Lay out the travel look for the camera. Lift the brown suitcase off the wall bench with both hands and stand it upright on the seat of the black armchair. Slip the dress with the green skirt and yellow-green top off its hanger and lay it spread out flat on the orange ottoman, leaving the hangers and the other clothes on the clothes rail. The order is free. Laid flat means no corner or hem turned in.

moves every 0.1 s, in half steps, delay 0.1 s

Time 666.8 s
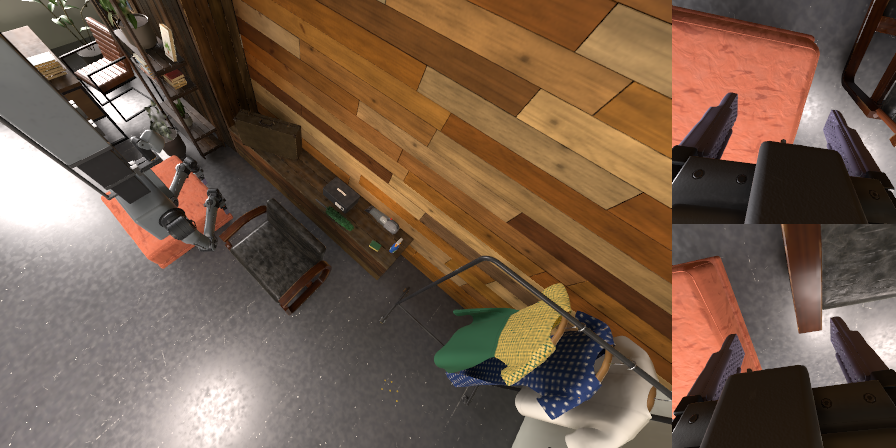C564 R315935492500600500571500430094e319893402 L256944564500600500572500430094e238894478

hold
R510492501504494496500 L508492499504504502500
R525480506511482487500 L522478496510512505500
R535474507515476483500 L532470493515518507500
R537472509516476481500 L535470491514518505500
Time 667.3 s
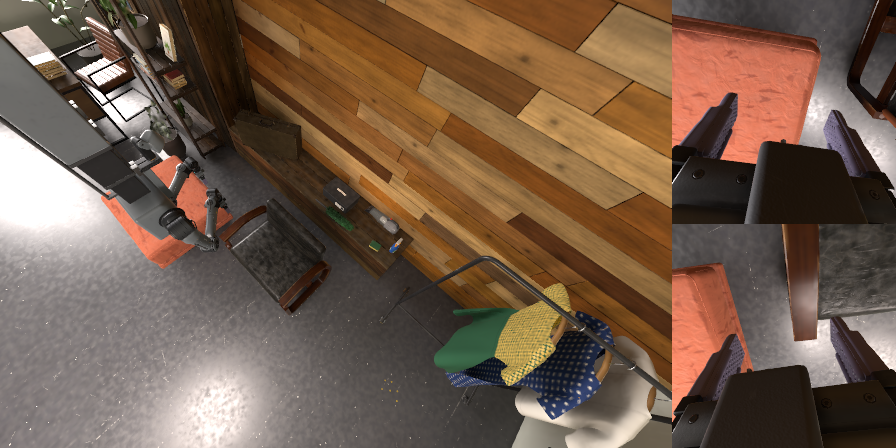C564 R318932493506600506577499437094e322893401 L259941564498600505567506426094e235894477

R535472509516476481500 L534470493514518505500
R535472509514476481500 L534470495514520505500
R533474509515474483500 L534470495514522505500
R533474509515474483500 L534472495516524505500
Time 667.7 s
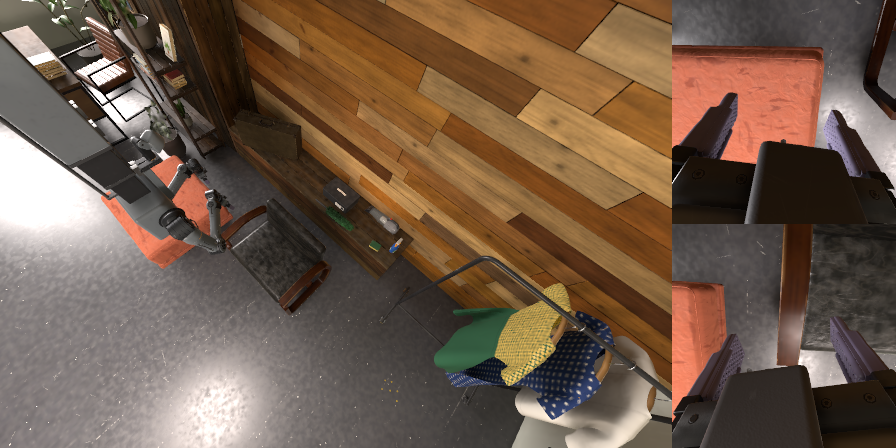C564 R326926495519596520587493452094e334892398 L266934562495598517555517418094e228894476

R531476510515474483500 L532474495518526505500
R531476510513474483500 L532472495518528505500
R531476510513474483500 L532472495516528505500
R529476508513474483500 L534474495516528503500
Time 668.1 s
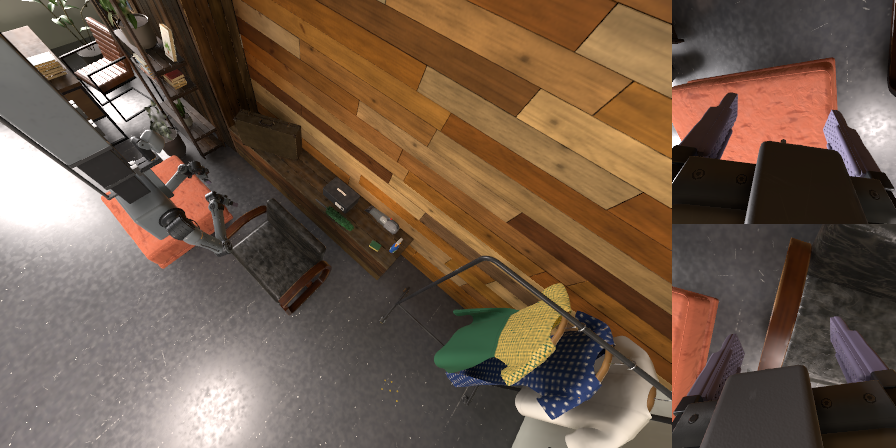C564 R333921497526590534594485469094e346890394 L274928561496595532536531412094e218893480

R531476508513474485500 L534476495516530503500
R529480508511474485500 L534476495516530503500
R527482508509474485500 L532478495516530503500
R527480508509474487500 L532480495514532501500
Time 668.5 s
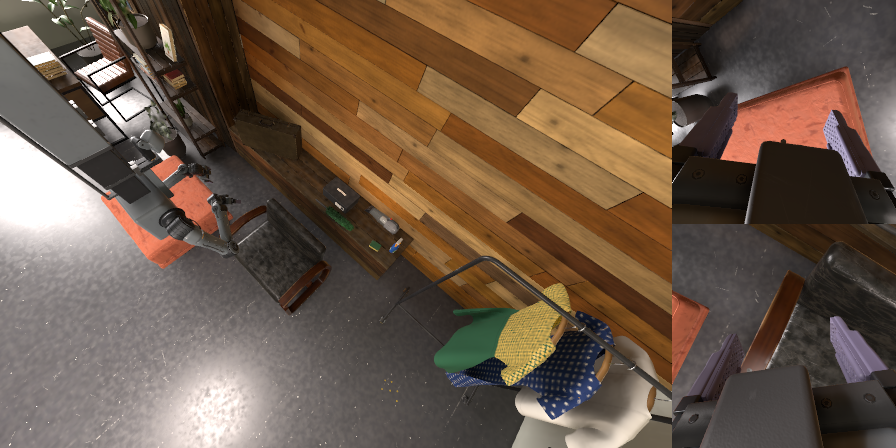C564 R340916499528583548596475487094e357885391 L281922560503590544515543411094e208890489

R525482508507476487500 L532480493512532501500
R525484506507476487500 L532480493512532501500
R525484506507474487500 L534480495512534501500
R525484506505474488500 L536480493512534499500
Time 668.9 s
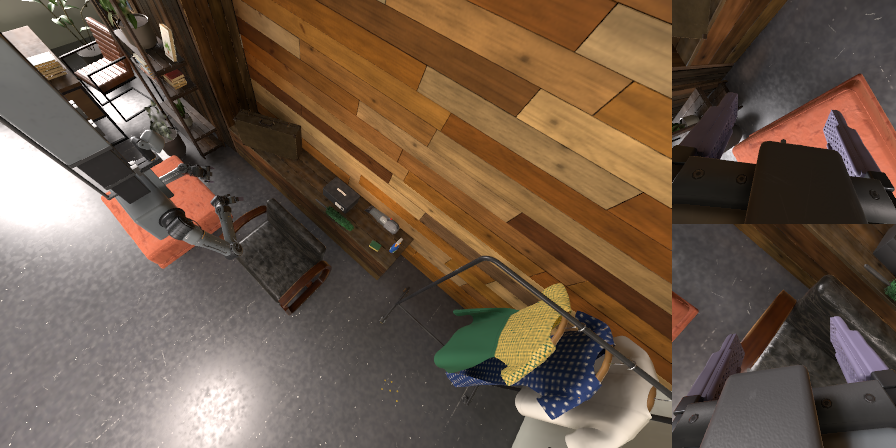C564 R345912500526578558594466504094e365880387 L288918558514585551493553415094e201885500

R527484508505472488500 L537482489508532499500
R529484508503470490500 L537482491506532500500
R533484505501470490500e515488489 L543484486504534498500
R531488506501470490500e526480494 L543482486502534496500
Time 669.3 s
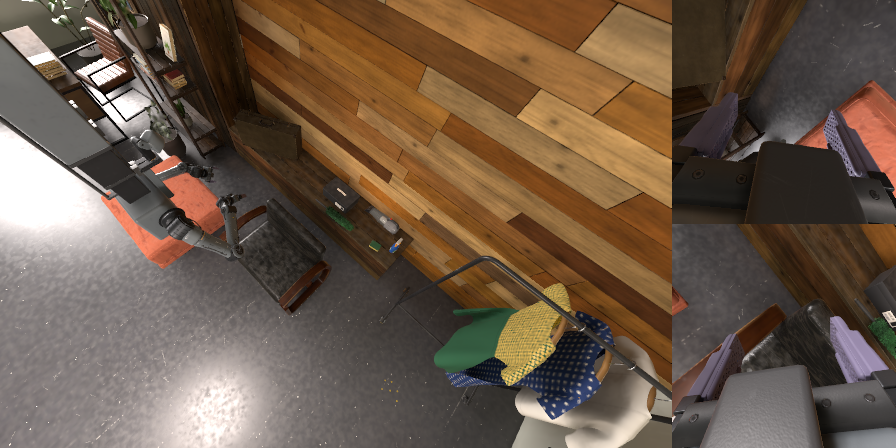C564 R351908502519574565587457523094e368878383 L297913556527581552472558423094e198880510

R537486509501468490500 L549482484498534494500e535520489
R539490505497468492500 L553484482494532495500e557532481
R541490507496468494500 L557484481490528495500e582538477
R545492506492468497500 L558486479485526493500e592526492
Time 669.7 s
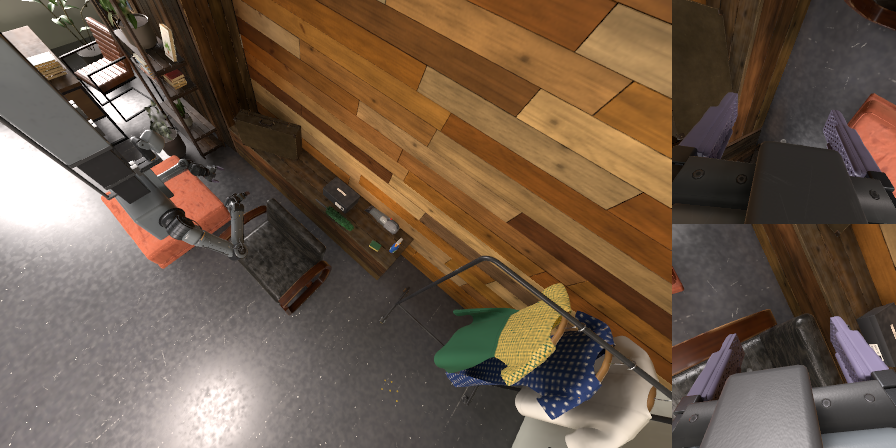C564 R359905503508573568576451543094e375872382 L308910552542581541456558431094e206884509

R551494506490468499500 L564488475481522494500e579502536
R553498506488470501496 L568490474477518494496e556472576
R559500507486474505500 L572494474472514496500e548458590
R565504507485478507460 L576496470470512498460e553454584
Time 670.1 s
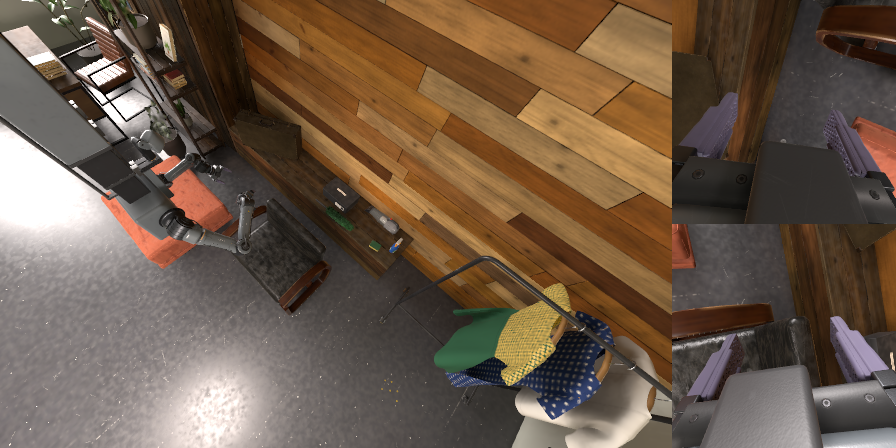C564 R370905504493578562563455564094e382865387 L322907546552583521448550431094e222885515

R573508506483482507460 L586498467468508499460e560456571
R577510506483486509500 L589500465466504499460e565454561
R557506505489492507500e519466541 L566500476476502500467e547466540
R522502502494496502500e511480517 L527500490e519484516
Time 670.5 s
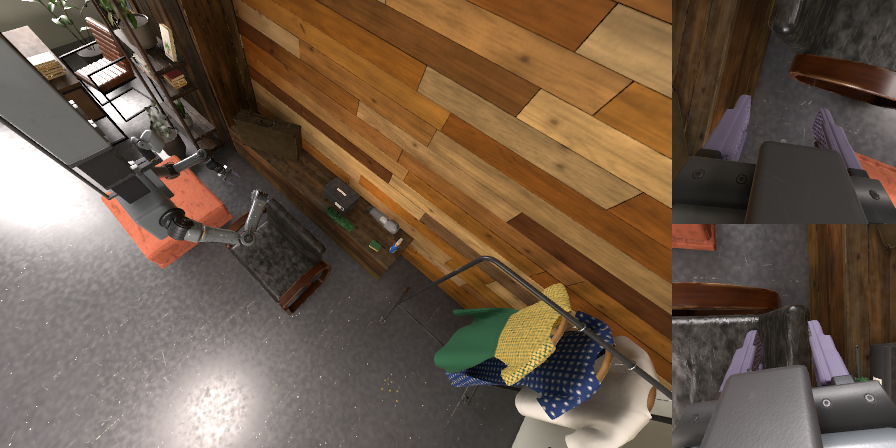C564 R386906506480584550557468576050e388858398 L341907539553585498444533424061e235875531

L502502496
L496500498498500498500
L500498502
L502500502500500500500
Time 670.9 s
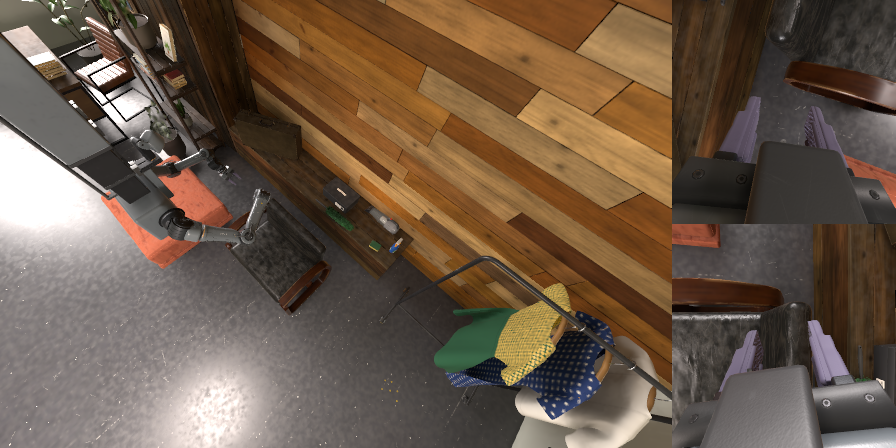C564 R387907506479585549556469577050e390855400 L342907538553585495444531423050e238873533

hold
hold
hold
hold
B502501501
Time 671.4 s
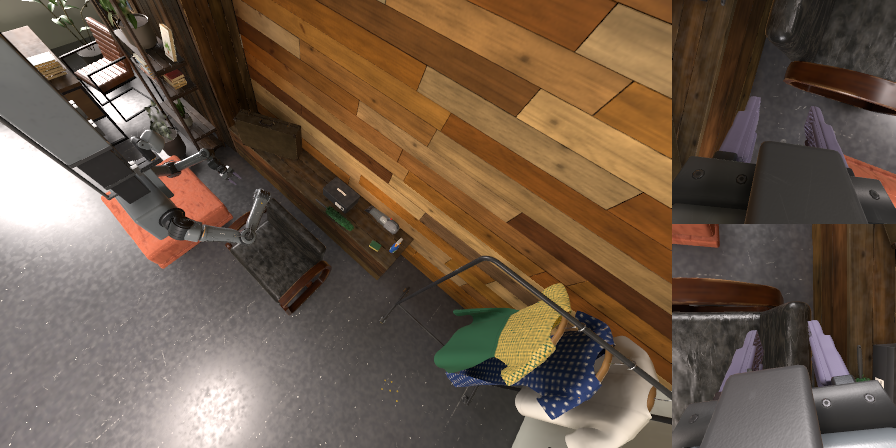C564 R387906506479585549556469577050e390855400 L342907538553585495444531423050e238873533

B506503502
B512505503
B518507505
B524510508
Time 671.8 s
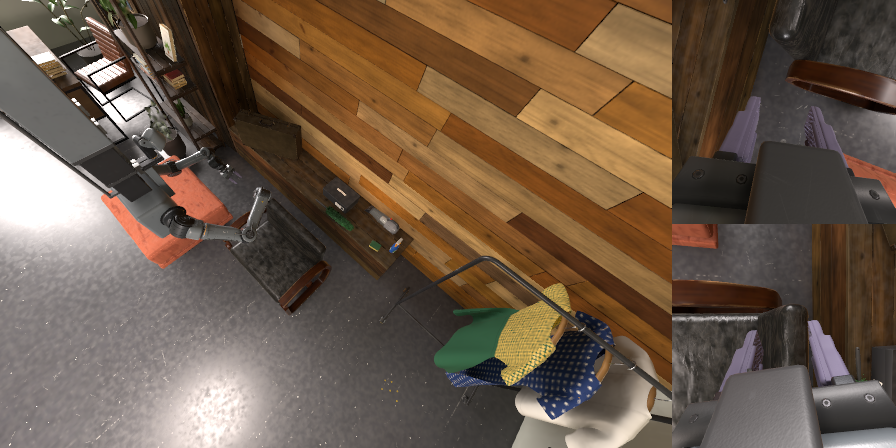C564 R388907510479585549555469577050e391855403 L343907542553585496444531423050e238873536

B529513509
B534515511
B539517512
B544519514
